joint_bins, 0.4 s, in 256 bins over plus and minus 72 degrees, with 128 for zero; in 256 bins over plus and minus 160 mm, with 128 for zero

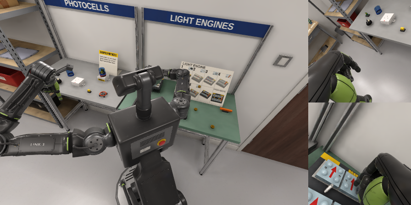R joints 89 43 -102 77 38 -71 92, 658 -370 73, 19 -18 -96, 71 -65 26, 0, tips 21 44 80, 17 49 125, 6 44 75, -10 40 66, -23 38 60. L joints 145 72 -103 121 90 -100 62, 382 332 333, -1 0 -100, -95 -32 1, 36, tips 15 -12 124, 15 -82 125, 6 -43 74, -10 -40 66, -22 -39 59. Torso joints 409. Base. Camera -351 178 870, 61 -37 -70, -47 -88 5

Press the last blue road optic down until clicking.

130 140 127 140 127 128 128 0 128 128 128 128 128 128 128 128 128 128 128 128 128 128 128 128 129 128 129 127 129 128 96 128 128 128 128 128 128 128 128 128 128 128 128 128 128 128 131 128 128 128
